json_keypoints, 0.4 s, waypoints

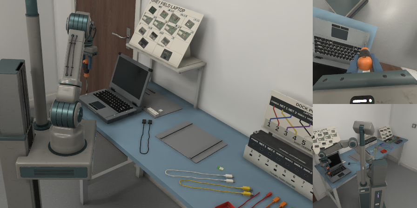R 96 559 214, -1 -3 -100, -83 55 -1, 31. Base. Camera 261 -1289 1013, 11 87 -48, 99 -9 8
{"arm": {"points": [97.7, 562.9, 333.4, 117.5, 544.9, 213.7, 74.8, 573.3, 213.3]}, "base": [0.0, 0.0, 0.000]}

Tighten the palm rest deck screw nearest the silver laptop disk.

{"arm": {"points": [89.4, 564.4, 333.8, 111.1, 567.3, 214.0, 72.0, 552.7, 213.8]}}
